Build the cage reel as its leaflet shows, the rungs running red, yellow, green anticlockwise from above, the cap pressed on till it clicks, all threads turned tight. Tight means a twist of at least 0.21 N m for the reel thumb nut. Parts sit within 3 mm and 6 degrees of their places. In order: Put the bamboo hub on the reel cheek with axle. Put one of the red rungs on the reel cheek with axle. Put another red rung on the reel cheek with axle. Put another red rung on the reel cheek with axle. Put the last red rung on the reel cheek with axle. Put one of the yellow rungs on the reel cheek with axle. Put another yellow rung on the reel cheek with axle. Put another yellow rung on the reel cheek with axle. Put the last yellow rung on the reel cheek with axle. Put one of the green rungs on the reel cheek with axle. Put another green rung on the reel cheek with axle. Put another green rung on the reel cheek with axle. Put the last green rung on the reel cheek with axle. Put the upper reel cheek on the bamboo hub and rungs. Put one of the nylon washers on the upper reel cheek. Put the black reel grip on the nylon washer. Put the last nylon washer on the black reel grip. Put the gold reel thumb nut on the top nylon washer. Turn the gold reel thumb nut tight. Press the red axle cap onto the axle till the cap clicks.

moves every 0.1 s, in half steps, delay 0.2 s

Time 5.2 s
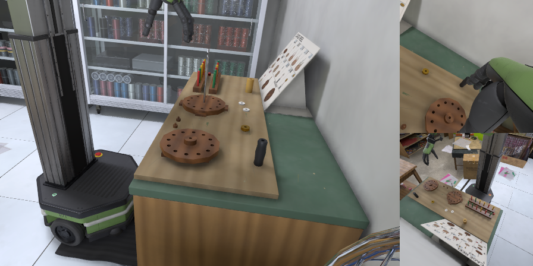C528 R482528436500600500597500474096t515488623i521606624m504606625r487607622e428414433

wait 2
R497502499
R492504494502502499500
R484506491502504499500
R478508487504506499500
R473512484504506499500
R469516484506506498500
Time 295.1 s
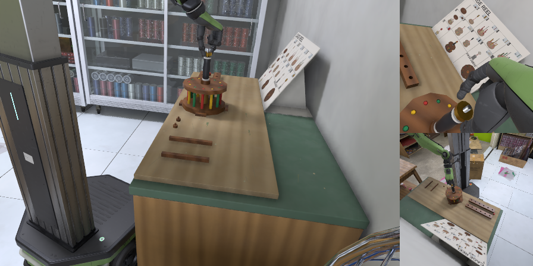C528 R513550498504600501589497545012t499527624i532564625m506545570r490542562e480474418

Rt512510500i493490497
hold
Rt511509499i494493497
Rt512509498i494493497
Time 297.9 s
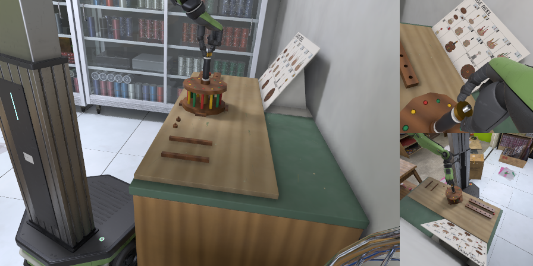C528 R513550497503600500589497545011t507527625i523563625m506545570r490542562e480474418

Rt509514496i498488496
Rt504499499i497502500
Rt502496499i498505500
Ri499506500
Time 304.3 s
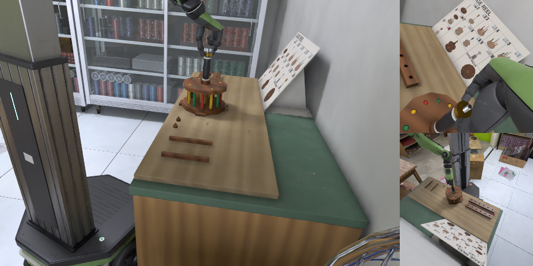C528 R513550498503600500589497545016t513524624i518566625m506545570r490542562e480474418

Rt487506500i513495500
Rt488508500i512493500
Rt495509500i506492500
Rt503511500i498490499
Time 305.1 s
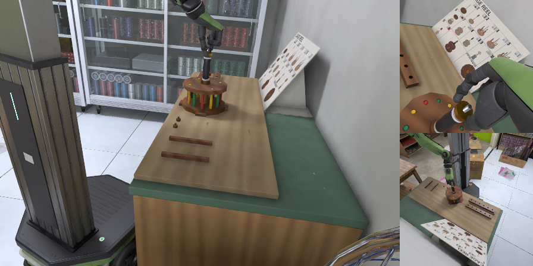C528 R513550497503600500589497545004t500532625i531558625m506545570r490542562e480474418

Ri495492497
Rt510509499
Rt510509499i495493497
hold
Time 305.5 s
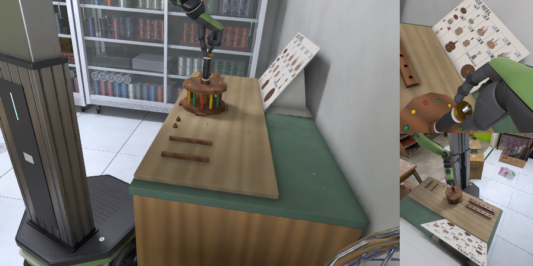C528 R513550497503600500589497545006t502531625i529559625m506545570r490542562e480474418

Ri495492497
Rt510510498
Rt507512497i496490496
Rt504508498i498494497
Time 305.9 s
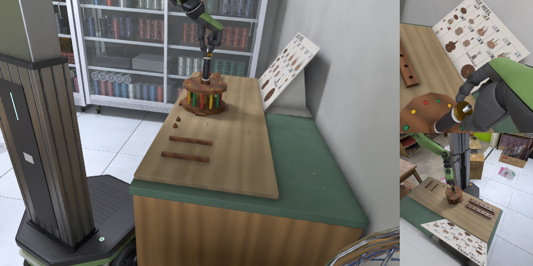C528 R513550498503600500589497545008t503530625i527560625m506545570r490542562e480474418

Rt499501499i502501499
Rt498497500i504505500
Rt500496500i501506500
Rt505495500i495507500
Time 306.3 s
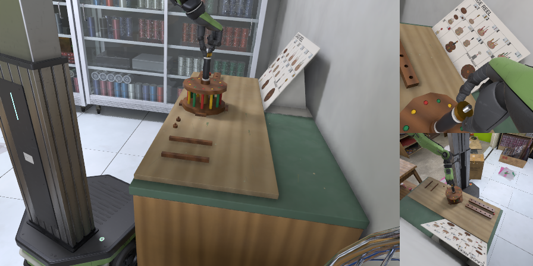C528 R513550498503600500589497545009t502529624i528561625m506545570r490542562e480475418

Rt511495500i490506500
Rt513496500i488504500
Rt499501500i501500500
Rt501500500i497501500m500499503r500499502
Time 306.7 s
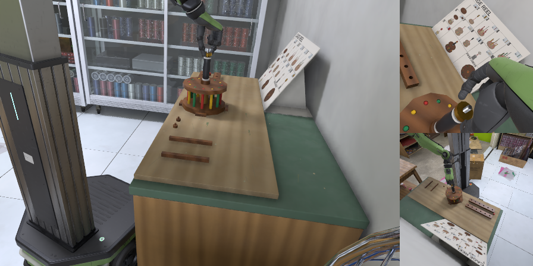C528 R513550498503600500589497545019t509523624i522570625m506545570r490542562e480474418

Rt502500500i496501500m500499504r500498504
Rt506502500i494504500
Rt504506500i497499500
Rt501505500i499497500
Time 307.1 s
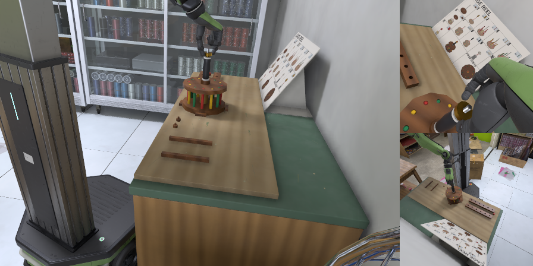C528 R513550498503600500589497545019t513523624i517571625m506543574r490541565e480474418

Rt500499500
Rt500499500i500496501
Ri500496501
Ri500495500
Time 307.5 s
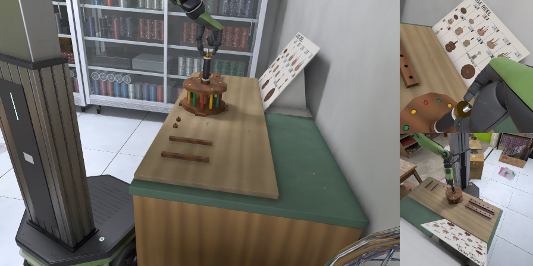C528 R513550497503600500589497545017t515525625i515569625m506543574r490540566e480474418

Ri500493500
hold
Rt501506499i501494498m500500499
Rt501510498i501490497m500500497r500500497
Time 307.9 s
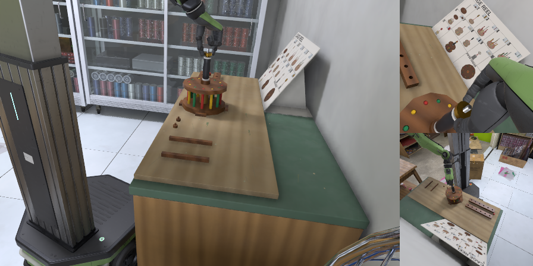C528 R513550498503600500589497545015t515524625i515566626m506543574r490540566e480474418

Rt501514497i502488496
Rt501513497m500500497r500500497
Ri502487496m500500497r500500497
Rm500500497r500500497
R500500500m500500497
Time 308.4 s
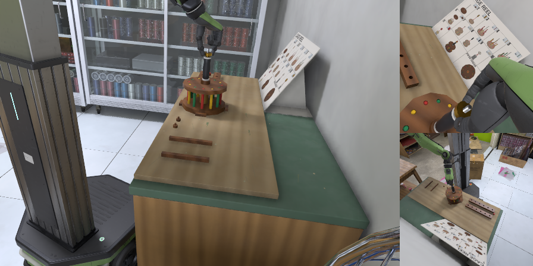C528 R513550498503600500589497545013t515526624i515565626m506544571r490540562e480474418

Rm500500497r500500497
hold
Rm500500497r500501497
hold
Rm500500497r500501498
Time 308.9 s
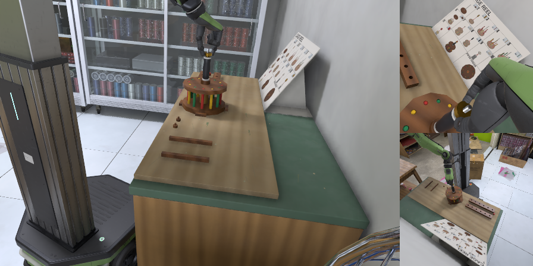C528 R513550498503600500589497545013t515525624i515564626m507544566r490541558e480474418

hold
hold
Rm500501499r500502499
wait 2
Rt501510498i502490498m500500501r500499501
Rt500499500i500501500m500499502r500499502
Rt499495500i500505500m500499503r500499503
Rt495496500i504504500m500500503
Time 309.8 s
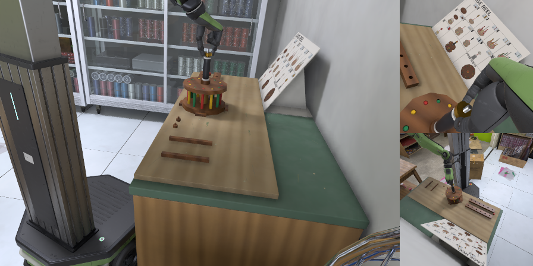C528 R513550498503600500589497545014t515525624i515565626m507544564r490542556e480474418

Rt489500500i511500500m500500503r500499502
Rt484505500i515494500r500499502
Rt486508500i513492500m500500502
Rt494509500i505491499
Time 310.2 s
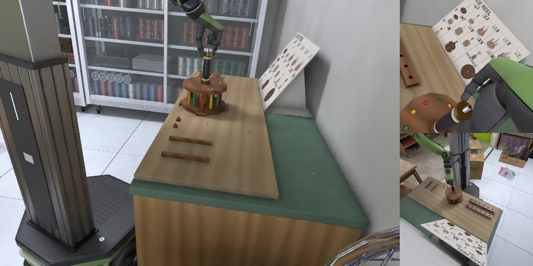C528 R513550498503600500589497545017t504523625i526567626m507544567r490541559e480474418

Rt504511500i498490498r500500501
Rt510513499i493487497m500500501
Rt512509500r500500501
Ri494491497
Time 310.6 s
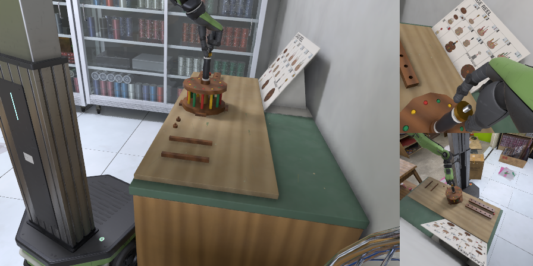C528 R513550497504600500589497545004t499532625i530557625m507544569r490541561e480474418

Rt512507499i494492496
Rt512508498i493492496
Rt513509498i493492496m500500501
Rt513510497i493491496r500500501
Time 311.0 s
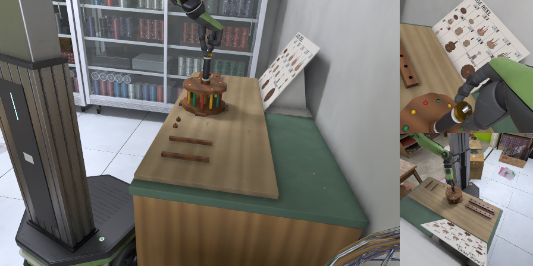C528 R513550498504600500589497545007t502529625i527559626m507544569r490541561e480474418

Rt513511497i493490496
Rt512512497i494489496
Rt510513497i495488496
Rt504500500i496501500
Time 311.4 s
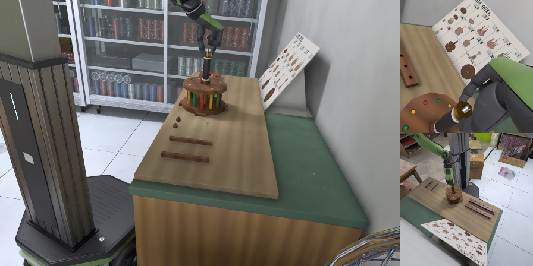C528 R513550498504600500589497545013t511526625i519563626m507544570r490541562e480474418

Rt502498500i499503500
Rt501496500i500505500
Rt498497499i503503499
Rt491499499i508501499
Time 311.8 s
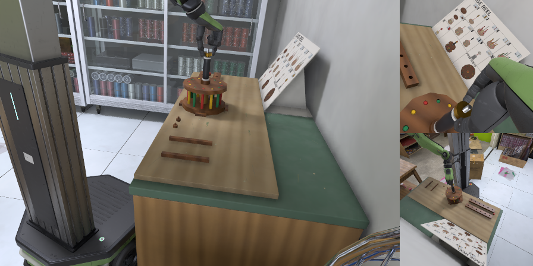C528 R513550498504600500589497545017t514523625i515567626m507544570r490541562e480474418

Rt486504500i514496500
Rt485508500i515493500
Rt491509500i509492500
Rt500510500i500490499
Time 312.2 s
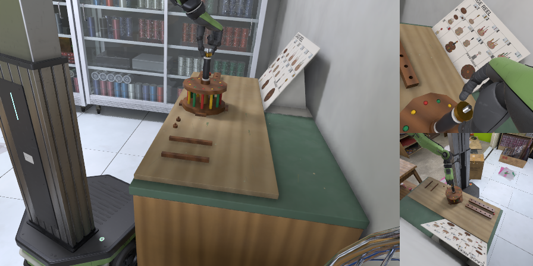C528 R513550498503600500589497545015t501525625i529565626m507544570r490541562e480474418

Rt508512499i494488497
Rt510513499i492487497
Rt511508500i494491498
Rt511508499i494492497
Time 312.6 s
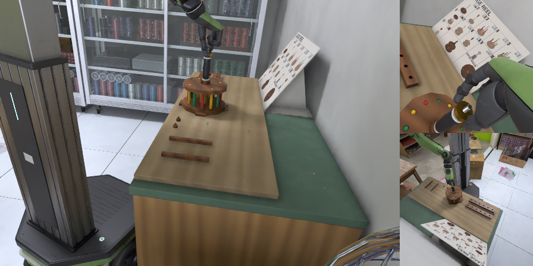C528 R513550498503600500589497545004t500532625i530557625m507544570r490541562e480474418

Rt512508499i494492496
Rt512509498i493492496
Rt513510497i493492496
Rt513511497i493491496
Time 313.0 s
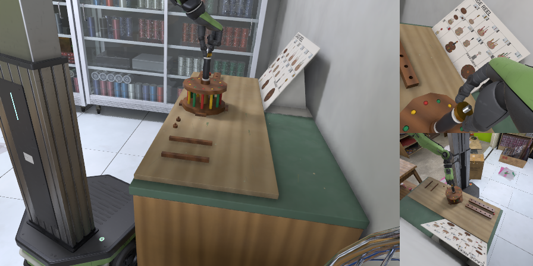C528 R513550498503600501589497545009t503528625i526560626m507544570r490541562e480474418

Rt512512497i494490496
Rt510513496i495488496
Rt508514496i497488496
Rt502499499i498502500
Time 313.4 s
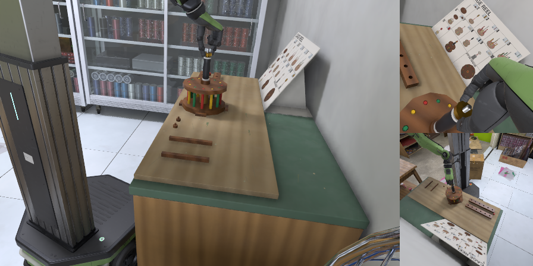C528 R513550497503600500589497545013t513525625i517564626m507544570r490541562e480474418

Rt500496500i499505500
Rt499496500i501504500
Rt494498500i506502500
Rt487502500i512498500
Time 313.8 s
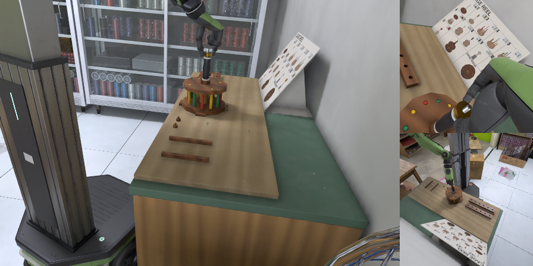C528 R513550498504600500589497545018t515522625i515568626m507544570r490541562e480474418

Rt484507500i515494500
Rt488509500i512492500
Rt496510500i504491499
Rt505511500i496489498
